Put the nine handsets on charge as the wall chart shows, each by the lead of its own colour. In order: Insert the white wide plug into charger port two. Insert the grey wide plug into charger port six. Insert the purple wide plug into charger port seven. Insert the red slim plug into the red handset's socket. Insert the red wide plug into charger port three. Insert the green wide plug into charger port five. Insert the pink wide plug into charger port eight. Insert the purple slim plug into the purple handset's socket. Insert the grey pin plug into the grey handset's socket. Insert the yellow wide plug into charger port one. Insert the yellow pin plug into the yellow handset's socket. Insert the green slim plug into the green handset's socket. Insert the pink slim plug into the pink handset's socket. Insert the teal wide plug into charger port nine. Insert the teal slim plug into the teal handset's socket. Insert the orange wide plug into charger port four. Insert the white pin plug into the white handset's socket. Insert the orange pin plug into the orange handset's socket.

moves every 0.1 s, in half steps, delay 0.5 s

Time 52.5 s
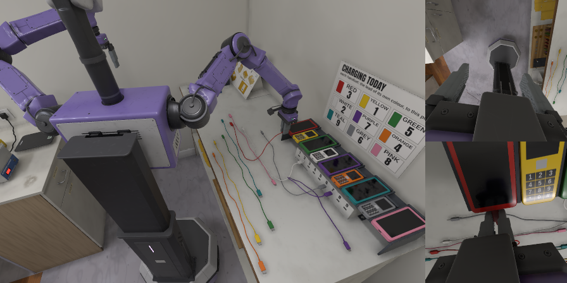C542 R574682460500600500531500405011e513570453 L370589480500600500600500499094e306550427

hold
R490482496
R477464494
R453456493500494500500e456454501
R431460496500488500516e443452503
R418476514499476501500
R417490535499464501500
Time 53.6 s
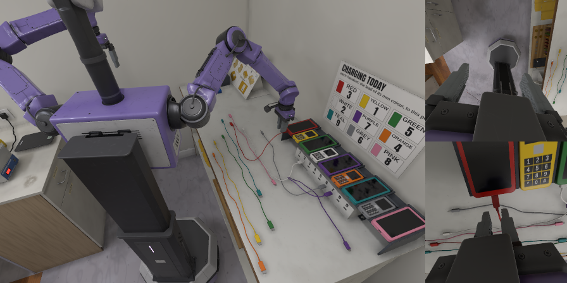C542 R568677459501600500534500406032e507564453 L370589480500600500600500499094e306550427

R429508568500450500500
R429506568501452501500e458504517
R431506569501452501500e458506517
R431508569499452501500e460508517
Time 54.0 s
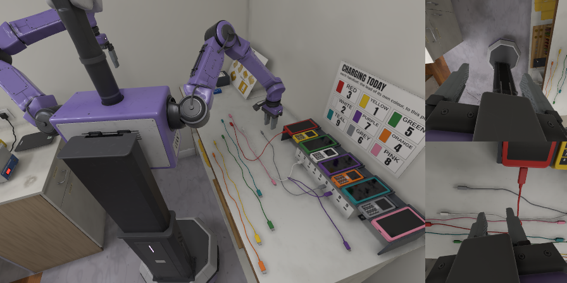C542 R555676467501600500554499416036e498560454 L370589480500600500600500499094e306550427

R431508569499450501500e463508514
R431508569500450500500
R429508568501450501500
R429510568501452501500
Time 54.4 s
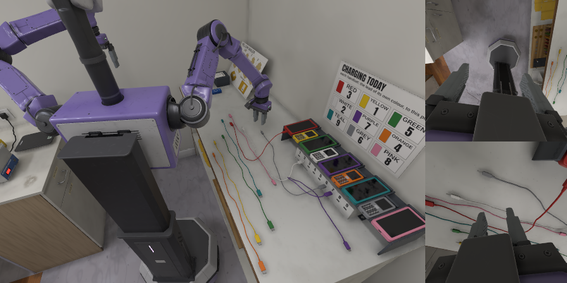C542 R543677478501600500576499435036e491560457 L370589480500600500600500499094e306550427

R431514569500452500500
R432520568500450500500
R435530565500450500500
R441542559501450501500
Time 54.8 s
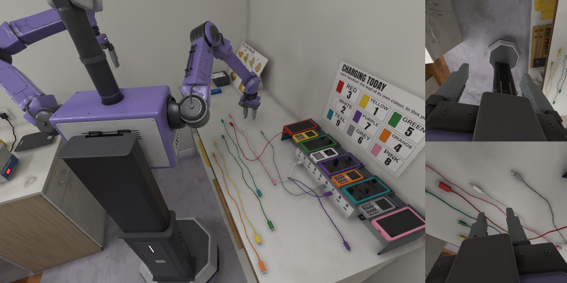C542 R532678490500600499591499459036e485561459 L370589480500600500600500499094e306550427

R450558549501452501500
R462568538501452501500e497556525
R476564524500458500500
R487550513501466499500
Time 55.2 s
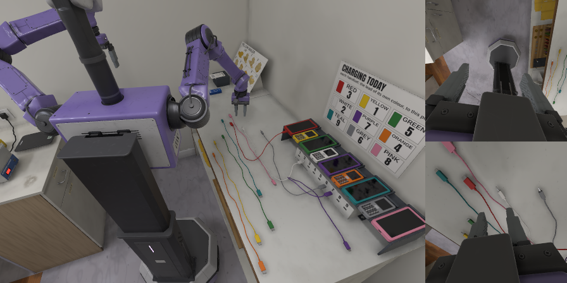C542 R520680502500600499599500487036e479564462 L370589480500600500600500499094e306550427

R494530506501478499500
R499514501
hold
hold
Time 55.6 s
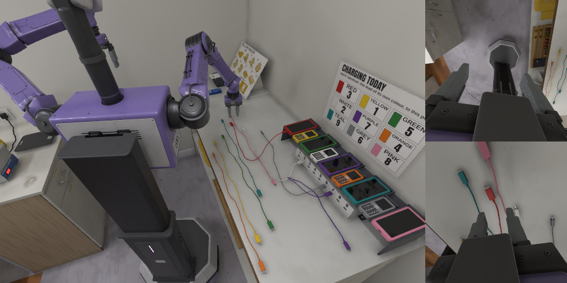C542 R511689511500600499599500516036e478572466 L370589480500600500600500499094e306550427

hold
R500512503500498500489
R499526504500494500500
R497544506
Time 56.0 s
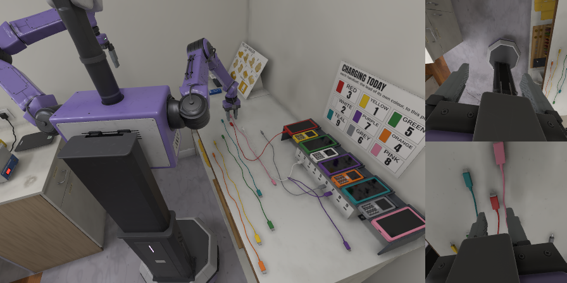C542 R510696512501600500595500531036e478577468 L370589480500600500600500499094e306550427

R497552506
R496548504
R497536503
R499520501
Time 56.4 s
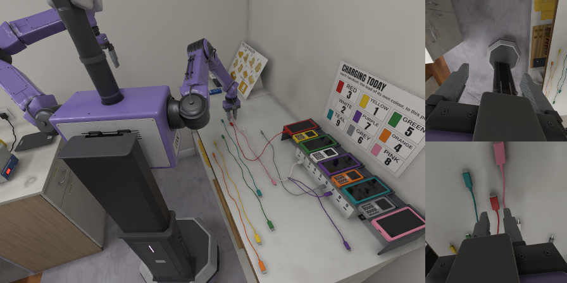C542 R510697513501600500595500532025e478577468 L370589480500600500600500499094e306550427

hold
hold
hold
R500500500500500500475
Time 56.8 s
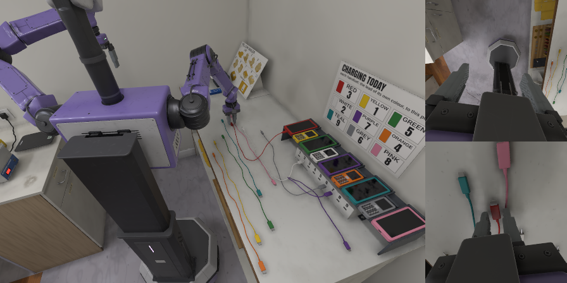C542 R509705513500600499594500534025e480584470 L370589480500600500600500499094e306550427

hold
hold
hold
hold
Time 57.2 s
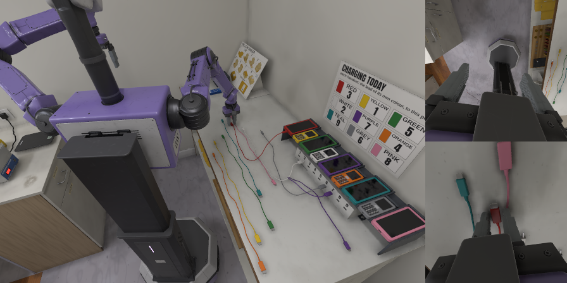C542 R509706514501600500594500534025e480586470 L370589480500600500600500499094e306550427

hold
R500478500
R500452500
R501414499500504500500
R501386496500508500500
R511370483500516500500e480404463
R524372465499522501500e485404456
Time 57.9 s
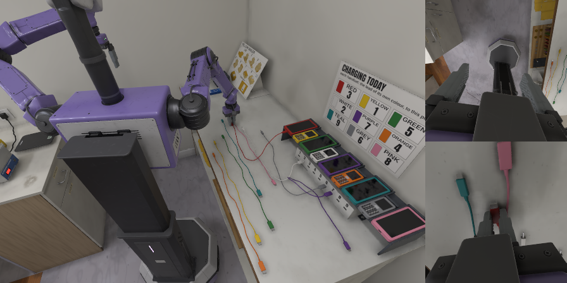C542 R509706514501600500594500534015e480586470 L370589480500600500600500499094e306550427

R545396435499532501500e497414455
R561426411499540501500e513426456
R577460393499546501500e528444460
R584482383499548501500e540460466
